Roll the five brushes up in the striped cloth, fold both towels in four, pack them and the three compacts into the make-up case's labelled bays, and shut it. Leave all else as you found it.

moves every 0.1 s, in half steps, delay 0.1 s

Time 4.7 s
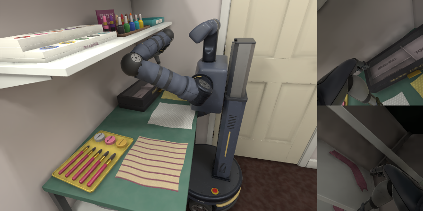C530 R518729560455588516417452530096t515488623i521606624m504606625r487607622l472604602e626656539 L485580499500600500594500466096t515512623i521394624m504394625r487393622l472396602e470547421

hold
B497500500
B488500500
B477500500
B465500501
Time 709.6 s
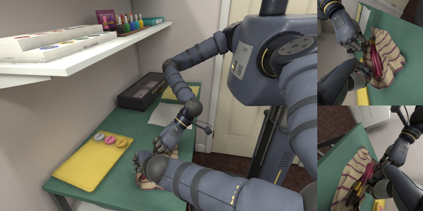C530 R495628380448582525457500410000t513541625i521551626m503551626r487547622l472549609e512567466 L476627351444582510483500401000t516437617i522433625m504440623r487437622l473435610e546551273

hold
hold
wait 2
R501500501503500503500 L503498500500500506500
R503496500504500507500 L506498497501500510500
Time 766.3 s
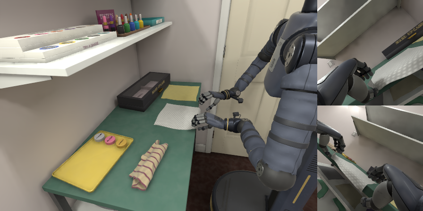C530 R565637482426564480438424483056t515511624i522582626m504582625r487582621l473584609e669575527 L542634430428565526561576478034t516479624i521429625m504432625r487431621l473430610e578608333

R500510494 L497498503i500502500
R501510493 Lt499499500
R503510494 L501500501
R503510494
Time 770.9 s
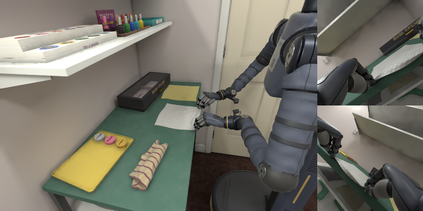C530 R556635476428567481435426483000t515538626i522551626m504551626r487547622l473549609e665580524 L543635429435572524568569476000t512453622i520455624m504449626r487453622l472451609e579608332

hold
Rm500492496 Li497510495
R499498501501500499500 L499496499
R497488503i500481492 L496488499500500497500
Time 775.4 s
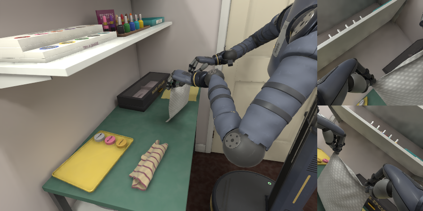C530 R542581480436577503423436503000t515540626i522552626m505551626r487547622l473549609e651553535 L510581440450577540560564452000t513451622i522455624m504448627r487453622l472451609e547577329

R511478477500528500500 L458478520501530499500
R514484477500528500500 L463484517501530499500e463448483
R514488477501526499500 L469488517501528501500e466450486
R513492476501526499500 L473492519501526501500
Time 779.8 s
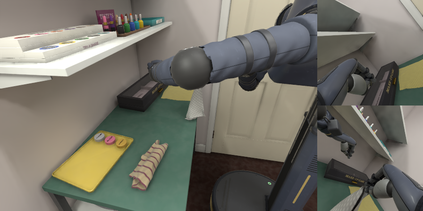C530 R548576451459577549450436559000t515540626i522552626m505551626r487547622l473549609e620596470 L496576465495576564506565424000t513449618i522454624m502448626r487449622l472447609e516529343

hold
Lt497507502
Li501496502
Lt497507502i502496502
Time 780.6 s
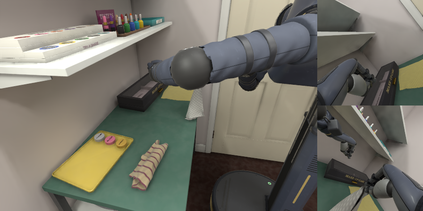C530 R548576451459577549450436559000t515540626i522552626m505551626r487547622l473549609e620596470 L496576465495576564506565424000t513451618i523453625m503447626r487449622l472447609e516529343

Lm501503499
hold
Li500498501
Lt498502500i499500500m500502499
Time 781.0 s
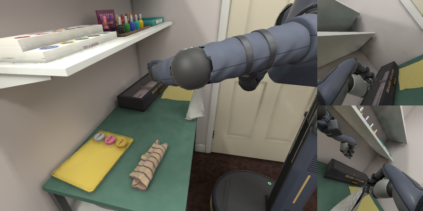C530 R548576451459577549450436559000t515540626i522552626m505551626r487547622l473549609e620596470 L496576465495576564506565424000t511455620i525449626m504448626r487449622l472447609e516529343

Li498501500
Li498502499
hold
L500500497
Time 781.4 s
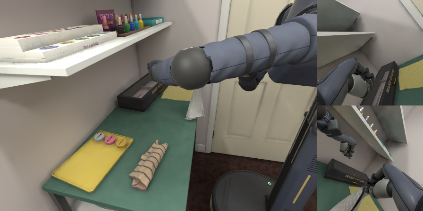C530 R548576451459577549450436559000t515540626i522552626m505551626r487547622l473549609e620596470 L496576465495576564506565424000t511456619i523450625m503449626r487449622l472447609e516529343

L504506482500498500500t498506502i500496501m500497500r500496500l500496501
L508512460500494500500t498516503i501487502m500489501r500487501l499489501
L511520435503490500500t498523502i500482501m500485500r500483500l500482501
L515524416504488501500t500519501i499484500m500484500
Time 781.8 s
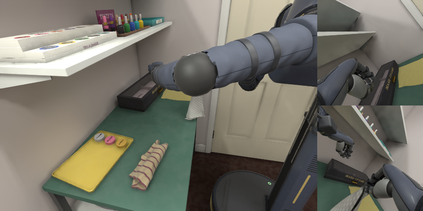C530 R548576452459577549450436559000t515540626i522552626m505551626r487547622l473549609e620596470 L497578457493576565509565424014t509469622i523440627m503440626r487438622l471437610e519534334

L519530412503488500500t502511501i498488499m501489499r500491499l501491499
L525532418503488500500t503504501r500494500l501495499
L531534429503490500500t503500501i499497499
L534534438501490501500t502499501m500499500
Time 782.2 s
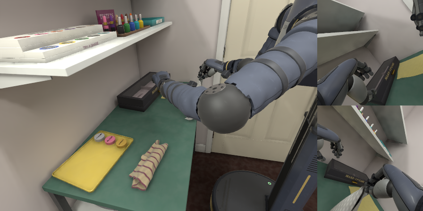C530 R548576451459577549450436559000t515540626i522552626m505551626r487547622l473549609e620596470 L501584441487575565514566427036t511480623i521429626m504429625r487429622l472427609e528542320

L538536450500490500500t502499501
L544538462500490500500
L549540473501490499500
L554542480500490500500t501499500
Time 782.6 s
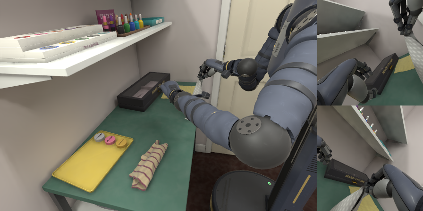C530 R548576451459577549450436559000t515540626i522552626m505551626r487547622l473549609e620596470 L509591431482574564519567428035t513479624i521428625m504429625r487428622l473426609e541553309

L556544483500492500500
L558544481500492500500
L561546481499492499500t501499501
L562548483499492499500
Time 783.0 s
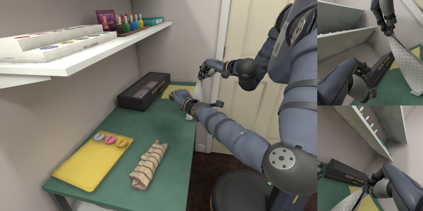C530 R548576451459577549450436559000t515540626i522552626m505551626r487547622l473549609e620596470 L521600427478574563524567430035t514478624i521428625m504429625r487428622l473426609e558567305

L562550483499492499500
L564552484499492499500
L568552486497492500500
L569552487497492500500
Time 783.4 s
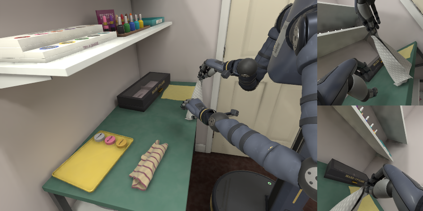C530 R548576451459577549450436559000t515540626i522552626m505551626r487547622l473549609e620596470 L534611423475575561529566430034t515478625i521428625m504429625r487428622l473426609e577576303

L564550490
L557546491499496499500
L544536493499496499500
L531524497
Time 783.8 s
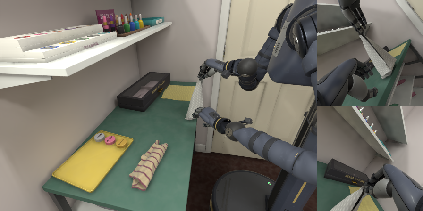C530 R548576451459577549450436559000t515540626i522552626m505551626r487547622l473549609e620596470 L547621421473576559532565431034t515478625i521428625m504429625r487428622l473426609e596580305

L517512500
L506506500497500500500
hold
L500500500500500500500
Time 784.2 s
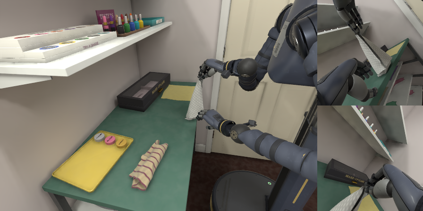C530 R548576451459577549450436559000t515540626i522552626m505551626r487547622l473549609e620596470 L550624420473577558532564430034t515478625i521428625m504429625r487428622l473426609e602581306

L500498500
hold
hold
hold
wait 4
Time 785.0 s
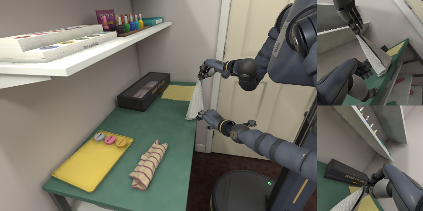C530 R548576451459577549450436559000t515540626i522552626m505551626r487547622l473549609e620596470 L550624420473577558532564431034t515478625i521428625m504429625r487428622l473426609e601581306

hold
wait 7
Le494498497
Le490498496
Le483496494
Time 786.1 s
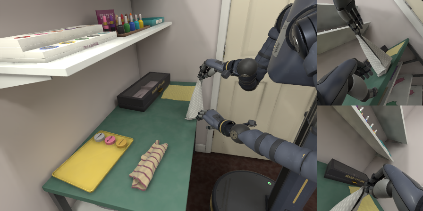C530 R548576451459577549450436559000t515540626i522552626m505551626r487547622l473549609e620596470 L550624420473577558532564431034t515478625i521428625m504429625r487428622l473426609e601581305

Le466492489
L501500501e438484481
Le404474472
Le377466471
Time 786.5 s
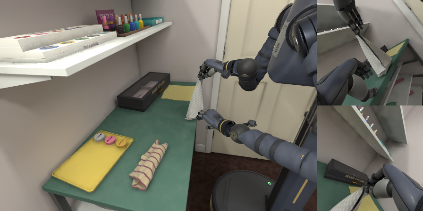C530 R548576451459577549450436559000t515540626i522552626m505551626r487547622l473549609e620596470 L551623421473576559531565431034t515478625i521428625m504429625r487428622l473426609e600580305

Le361458472
Le356454478
Lt500499500m500501500r500502500l500501500e361452487
L490526479489490494500t501497499l500502500e407464495
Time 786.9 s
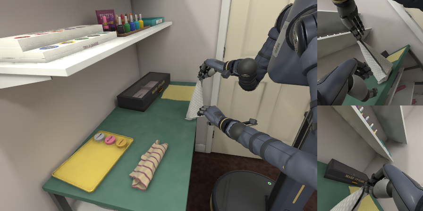C530 R548576451459577549450436559000t515540626i522552626m505551626r487547622l473549609e620596470 L552620423474572564530569434034t515477625i521428625m504429625r487428622l473426609e584576302

L500508492501490493500t501492498i500503499m500502499
L514498503513486490500t500497500i500501500m500501500
L517496503517482486500t500494499i500503500m500502499
L514496503518478484500t500492498i500504499m500503499
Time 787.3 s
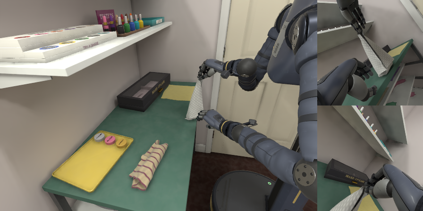C530 R548576451459577549450436559000t515540626i522552626m505551626r487547622l473549609e620596470 L551623420472575560539566436027t515472623i521430625m504430625r487430622l473428609e574573302

L510496504521478484500t500504500i500501500m500500501
L510498504521478484500m500499501
L511498503520478486500t500508502i500498501
L513498504518478484500t500503501
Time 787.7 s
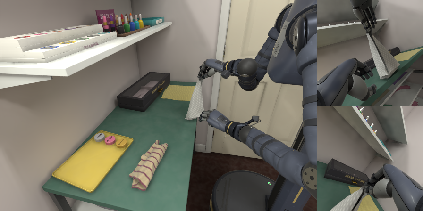C530 R548576451459577549450436559000t515540626i522552626m505551626r487547622l473549609e620596470 L554622421470568567558569456028t515474624i521431625m504431626r487430622l473428609e583578304

L510498507520478483500
L509498506521476484500
L507498507520476486500
L509500508518478484500
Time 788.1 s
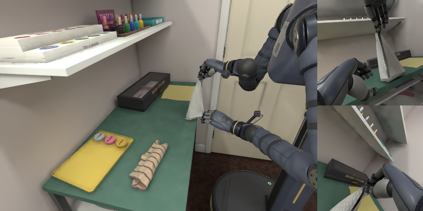C530 R548576451459577549450436559000t515540626i522552626m505551626r487547622l473549609e620596470 L556622423466561571571566478030t515476624i521431625m504431626r487430622l473428609e590583308

L509500508520478486500
L509500508521478484500
L507500510520478483500
L504500510518478484500e530520530
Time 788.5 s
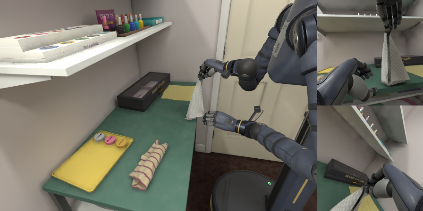C530 R548576451459577549450436559000t515540626i522552626m505551626r487547622l473549609e620596470 L557621424461555574580560496030t515476624i521431625m504431626r487430622l473428609e596586312

L506502508520476486500e528518531
L506502511520476486500
L506502511520478483500
L503502511520478483500
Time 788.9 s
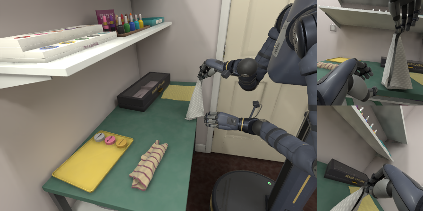C530 R548575451459577549450436559000t515540626i522552626m505551626r487547622l473549609e620596470 L558621426455549574585550519030t515476624i521431625m504431626r487430622l473428609e603590319

L501502513520478486500
L503502514520478486500
L503502514518478484500
L501502516520478483500
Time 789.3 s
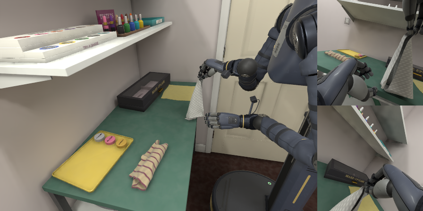C530 R548576451459577549450436559000t515540626i522552626m505551626r487547622l473549609e620596470 L558622429448544573585535539030t515476624i521431625m504431626r487430622l473428609e610593326

L500502517520478483500
L500502517520476486500
L500502517520476486500
L499504516518480484500
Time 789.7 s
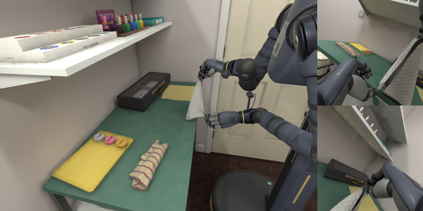C530 R548576451459577549450436559000t515540626i522552626m505551626r487547622l473549609e620596470 L558622432441540570580518557030t515476624i521431625m504431626r487430622l473428609e616595336

L497504514515482487500
L499502513513486490500
L499500510510490493500
L500500506506494494500
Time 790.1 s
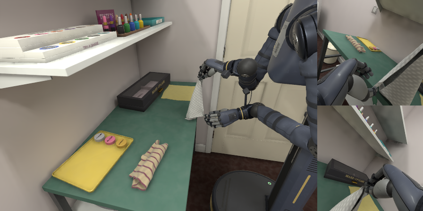C530 R548576451459577549450436559000t515540626i522552626m505551626r487547622l473549609e620596470 L558622436435537566572502569030t515476624i521431625m504431626r487430622l473428609e621595345

hold
L500500500
hold
hold
L494502503
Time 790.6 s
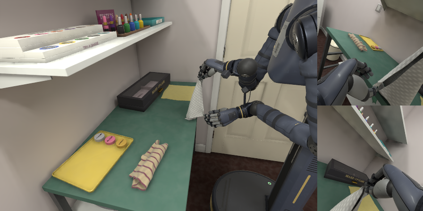C530 R548576451459577549450436559000t515540626i522552626m505551626r487547622l473549609e620596470 L558623436434537566571500571030t515476624i521431625m504431626r487430622l473428609e622595346

L486508506
L482510507e482508510
L480510509
L480508509500498500500
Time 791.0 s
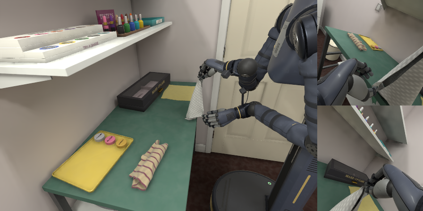C530 R548576451459577549450436559000t515540626i522552626m505551626r487547622l473549609e620596470 L555624437434537566571500571030t515476624i521431625m504431626r487430622l473428609e620596347

L479506507500496500500
L480504506500496500500
L479504507500496500500
L479504507500494500500
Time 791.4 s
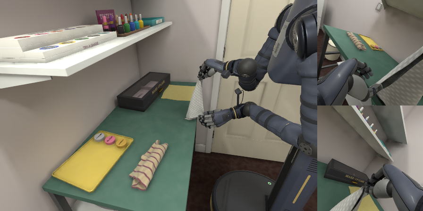C530 R548576451459577549450436559000t515540626i522552626m505551626r487547622l473549609e620596470 L551625439433537564569500572030t515476624i521431625m504431626r487430622l473428609e618597350

L479504507500494500500
L486502506
L492500503
hold
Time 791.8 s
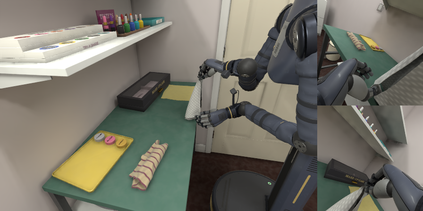C530 R548576451459577549450436559000t515540626i522552626m505551626r487547622l473549609e620596470 L547626440431537562567500574030t515476624i521431625m504431626r487430622l473428609e616598354

hold
hold
hold
hold
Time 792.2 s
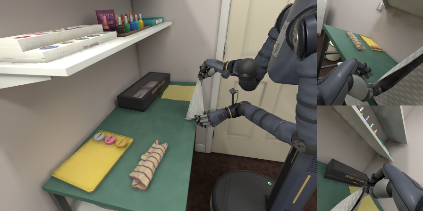C530 R548576451459577549450436559000t515540626i522552626m505551626r487547622l473549609e620596470 L546626440431537562567500574030t515476624i521431625m504431626r487430622l473428609e616598354

hold
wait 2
L504500501t500495500i500504500m500506500r500506500l500505500
L506500503500498500500
L504500504i500504500m500506500r500506500l500505500
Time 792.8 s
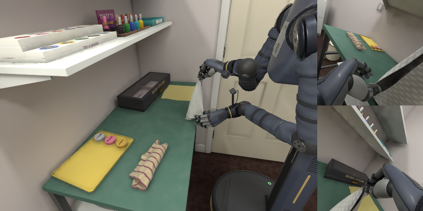C530 R548576451459577549450436559000t515540626i522552626m505551626r487547622l473549609e620596470 L547626440431537562567500575026t515474624i521432625m504433626r487433622l472430609e616598354

L504500504500498500500t500496500i500504500m500506500r500506500l500505500
L504500504500498500500t500496500i500504500m500506500r500506500l500505500
L504500504500498500500i500504500m500506500r500506500l500505500
L504500504500498500500t500496500i500505500m500506499r500506500l500505500e493502504
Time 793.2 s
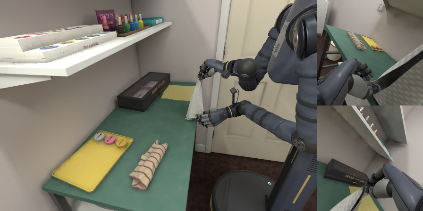C530 R548576451459577549450436559000t515540626i522552626m505551626r487547622l473549609e620596470 L547626441430537561565500576016t515469624i521437625m504440626r487439622l472436609e617598355

L504500504t500496500i500504500m500506499r500506500l500505500e486504503
L503500503500498500500t500496500i500505500m500506500r500506500l500505500e484504501
L503500503t500496500i500505500r500506499l500505500e486504503
L503500503t500496500i500505500m500505500r500506499l500505500e492502503
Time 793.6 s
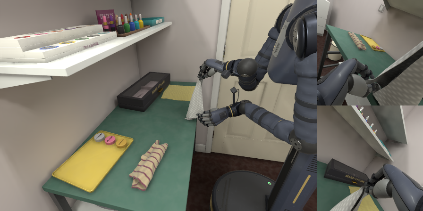C530 R548576451459577549450436559000t515540626i522552626m505551626r487547622l473549609e620596470 L548626442429537560564500577005t515465624i521442625m504447625r487446622l472442609e615599356

L503500503t500496500i500505500m500505500r500505500l500505500e497500503
Lt499495500i500505500l500505500
Lt499495500i500506500l501505500
Lt500493499i500506498
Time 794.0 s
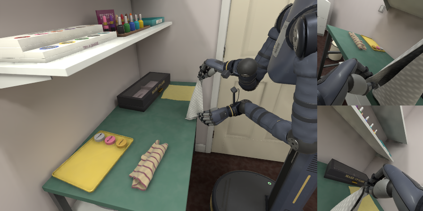C530 R548576451459577549450436559000t515540626i522552626m505551626r487547622l473549609e620596470 L549626442429537560564500577000t515462625i521447626m504451626r487453622l472449609e614599357

Lt500492498i499505498m500504498
Lt501482494i499509497m501506497
Lt502472488i498513494m501508495
Lt503469486i498515493m501509495
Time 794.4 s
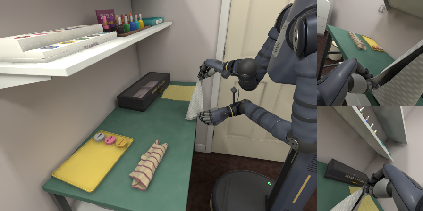C530 R548576451459577549450436559000t515540626i522552626m505551626r487547622l473549609e620596470 L549626442429537560564500577000t515462626i521450626m504452626r487453622l473452609e614599357

hold
hold
hold
Lt502476489i492515494m502505497
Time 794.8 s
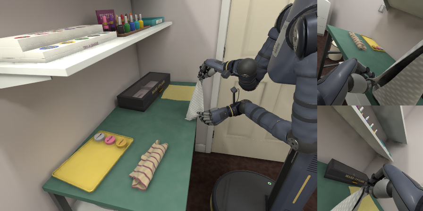C530 R548576451459577549450436559000t515540626i522552626m505551626r487547622l473549609e620596470 L549626442429537560564500577000t516456624i527449626m503455625r487453622l473452609e614599357

hold
Li494516493
Li501521492
Li503520492m500507496
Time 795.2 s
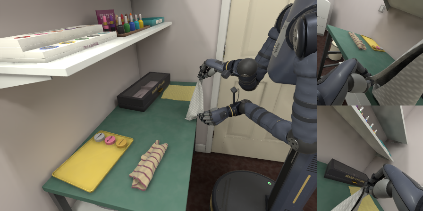C530 R548576451459577549450436559000t515540626i522552626m505551626r487547622l473549609e620596470 L549626442429537560564500577000t515455624i516445627m505454625r487453622l473452609e614599357

hold
hold
hold
hold
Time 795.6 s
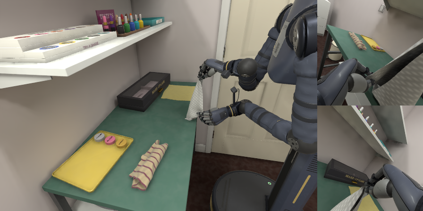C530 R548576451459577549450436559000t515540626i522552626m505551626r487547622l473549609e620596470 L549626442429537560564500577000t517454624i525446627m504455625r487453622l473452609e614599357

hold
Re506502494 L496498493494504503500
Re511506489 L493496487489510506500
Re514506486 L490492482484514510500
R497500500e514506486 L487490476482518513500
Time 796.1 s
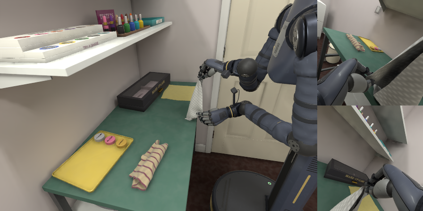C530 R548576451459577549450436559000t515540626i522552626m505551626r487547622l473549609e622597468 L547625440431539561569508572000t517454624i525446627m504455625r487453622l473452609e612599352

Re515506484 L484488476480520514500
R499500501e515506484 L483488477477520514500
Re514504486 L482486479477520514500
R499500501e514504486 L482486479480520514500
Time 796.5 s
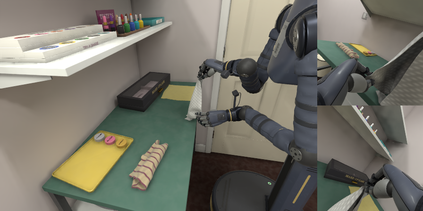C530 R548576452459577549450436559000t515540626i522552626m505551626r487547622l473549609e624598465 L544623436435541564576524561000t517454623i525446627m503455625r487453622l473452609e607599344

R499500501e514504486 L482486479480520514500
Re513504484 L482486482479520516500
L480486483479520516500
R499500501 L480484483479520513500
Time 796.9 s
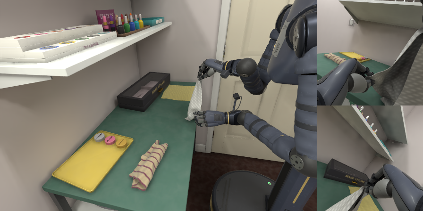C530 R548576452459577549450436559000t515540626i522552626m505551626r487547622l473549609e627599462 L540620431441545567580543542000t517454623i525446627m503455625r487453622l473452609e598596332

L479484482479520513500
L477484483477520514500
R499500499 L477482483477520514500
L474482483477518514500
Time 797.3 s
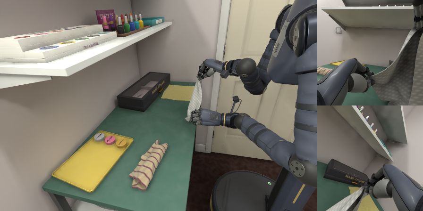C530 R547576452459577549450436559000t515540626i522552626m505551626r487547622l473549609e627599462 L536617428446550567580554524000t517453623i525446627m503455625r487453622l473452609e593593325

L474482483476518516500
R499500501 L473480485476520516500
L472478486477520514500
L470478487477520514500
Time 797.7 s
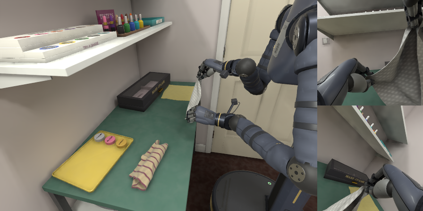C530 R547576452459577549450436559000t515540626i522552626m505551626r487547622l473549609e627599462 L531613425449556566576566502000t517453623i525446627m503455625r487453622l473452609e584588316

L470478490477520514500
R497500500 L470476493480520514500
L470476496480520514500
L467474499480522511500
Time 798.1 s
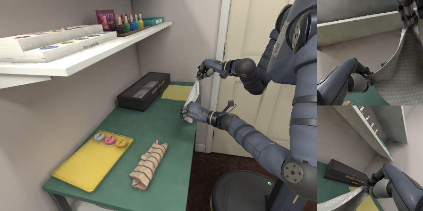C530 R547576452459577549450436558000t515540626i522552626m505551626r487547622l473549609e627599462 L524609423453561564567572481000t517453623i525447627m503455625r487453622l473452609e575581310

L466474503482522510500
R499500501 L466470509484524510500
R497498500 L463466514484526510500
L458462520483528511500
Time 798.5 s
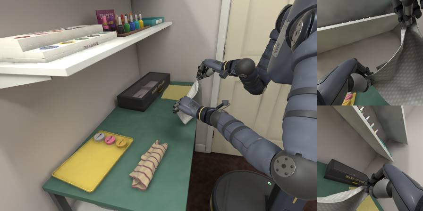C530 R546576452459577549450436558000t515540626i522552626m505551626r487547622l473549609e626598462 L516602424459566563554573458000t516453623i525447627m503455625r487453622l473452609e561571306

R497500500e494498506 L453458527484530510500
Re489496511 L451456530486530509500
R497500503 L451454533487530510500
L452454534489530509500
